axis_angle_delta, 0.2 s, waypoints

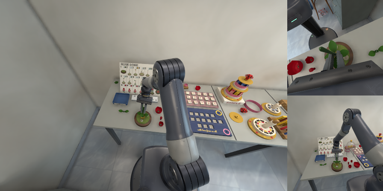R 407 205 116, -55 8 -83, 15 99 -1, 13. Base. Head 6 50. Camera 18 162 779, 63 6 -77, 10 -100 0

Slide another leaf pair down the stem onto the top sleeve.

position: 0.0 0.0 -0.1; rotation: -0.79 -0.61 0.02 0.1; gripper: 2.5
base: 0.0 0.0 0.0
